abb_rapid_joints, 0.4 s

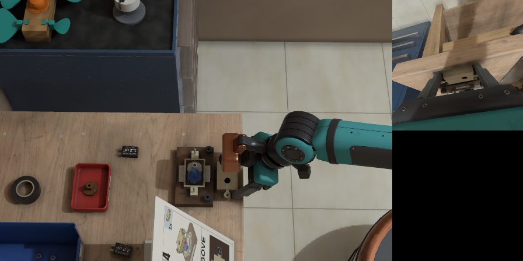R joints 20 -9 119 13 42 -24, 630 -174 17, 50 -3 -86, 6 100 0, 79. Camera 719 407 1363, 0 -46 -89, -100 3 -2
MoveAbsJ [20.2,-8.9,118.6,12.8,41.8,-24.0], vmax, fine, tool0;
g_MoveTo 78.6;

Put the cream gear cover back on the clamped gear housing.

MoveAbsJ [19.9,-8.9,118.7,12.0,41.6,-23.5], vmax, fine, tool0;
g_MoveTo 57.5;
